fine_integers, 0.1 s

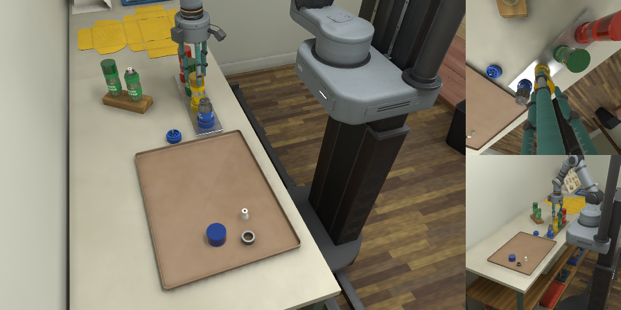R 402 -243 133, 1 -1 -100, 1 -100 1, 47. Base. Camera 588 718 766, -21 -67 -71, -95 31 0
40171,-24341,13304,31346,109,203,4656,0,0,0

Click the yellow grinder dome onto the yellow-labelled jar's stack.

40054,-24319,13915,31354,119,-8,3712,0,-11,0
